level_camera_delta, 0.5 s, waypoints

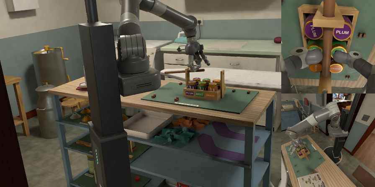R 300 482 1847, 11 99 -8, 55 0 84, 17, tips 0 -22 158, 30 121 160, 0 19 160, -30 122 159. Base. Camera 645, -2 31 95, 100 8 0

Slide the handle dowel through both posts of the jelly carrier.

R500500500500500500485t500506500i500504497m500491500r500503497 B500500500
